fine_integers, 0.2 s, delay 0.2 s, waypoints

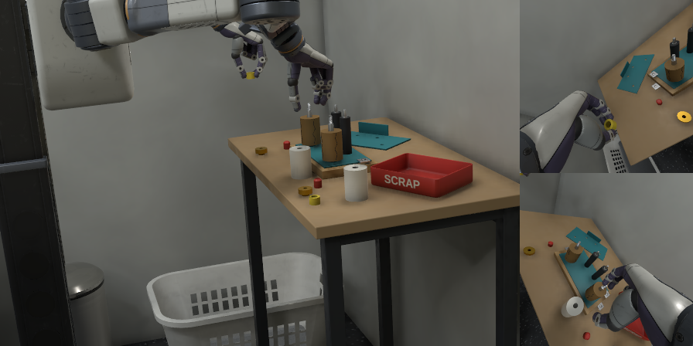R 496 -68 168, 0 1 -100, 86 50 0, 55, tips 15 12 124, 24 82 126, 6 82 125, -10 40 66, -21 39 59. L 459 323 178, -1 1 -100, -100 -1 1, 14, tips 15 -31 124, 24 -61 125, 6 -60 125, -10 -43 56, -22 -41 51. Base. Camera -4 -1795 540, 21 94 -28, 97 -24 -8
49609,-6790,16777,-15638,-27173,-127,5493,1517,1181,12421,2404,8162,12569,640,8186,12516,-990,3994,6643,-2135,3888,5934,45896,32274,17821,22295,-22125,-125,1415,1489,-3112,12442,2389,-6089,12532,625,-5964,12524,-1007,-4311,5597,-2171,-4133,5108,0,0,0

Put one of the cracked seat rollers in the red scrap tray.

51982,2924,19777,-16381,-26659,-329,5535,1524,1191,12423,2398,8234,12475,636,8192,12512,-994,3995,6640,-2061,3902,5948,45894,32220,17835,22288,-22120,-104,0,1589,-3975,12201,2288,-5529,12353,641,-5523,12306,-1020,-4340,5575,-2100,-4047,5176,3,9,9
